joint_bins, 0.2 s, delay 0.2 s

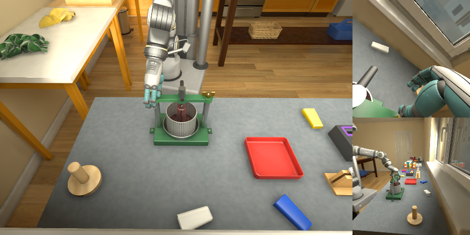R joints -3 -4 12 105 -14 44 25, 484 96 201, 0 0 -100, 100 -5 0, 38, tips 10 17 104, 18 67 105, 3 68 105. Torso joints 432. Base. Camera 868 257 576, -65 -17 -74, -25 97 0

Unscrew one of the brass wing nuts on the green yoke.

130 129 120 127 135 126 114 141 128 126 128 128 128 128 128 128 128 128 128 128 128
